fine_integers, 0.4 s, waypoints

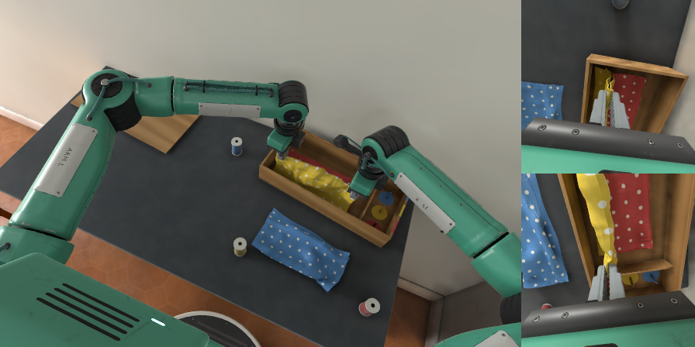R 611 -234 963, 2 0 -100, 99 -15 2, 6. L 646 -18 966, 4 0 -100, 98 -17 4, 8. Base. Camera 134 -127 1706, 49 16 -85, 38 -92 5
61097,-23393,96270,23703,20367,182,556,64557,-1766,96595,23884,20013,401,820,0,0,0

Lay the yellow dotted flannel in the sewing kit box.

65454,-24063,91048,23365,20047,831,434,69115,-2499,91476,23472,19715,940,660,0,1,2
